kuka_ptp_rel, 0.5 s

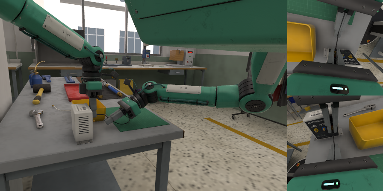R joints 18 28 -40 89 -95 50 -66, 545 -49 27, 17 85 -50, 98 -20 -1, 1. L joints 82 11 -115 80 -88 66 -31, 558 6 61, -11 3 -99, -97 19 12, 7. Torso joints 746. Base. Camera -74 249 296, 78 -58 -23, -59 -81 5

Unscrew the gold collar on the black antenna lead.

R: PTP_REL {A1 -0.05, A2 0.01, A3 -0.02, A4 0.07, A5 -0.07, A6 -0.05, A7 0.02}
R: GRIP(0.0)
L: PTP_REL {A1 0.80, A2 3.64, A3 -7.56, A4 19.95, A5 -49.30, A6 -5.76, A7 39.86}
L: GRIP(18.4)
